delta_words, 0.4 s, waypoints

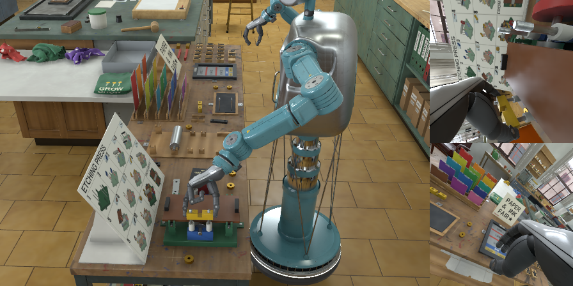R 192 739 2123, 0 100 0, -96 0 29, 27, tips 14 26 124, 21 68 125, 4 68 125. L -41 840 963, -3 71 -70, 100 0 -4, 47, tips 15 -6 125, 16 -90 126, 6 -45 63. Base. Camera 949, 0 53 85, 100 0 0

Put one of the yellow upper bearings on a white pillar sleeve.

R right 0 open 1t500500500i500500500m500500500 L down 20 close 14t500497500i500503500m500500499 B500500500
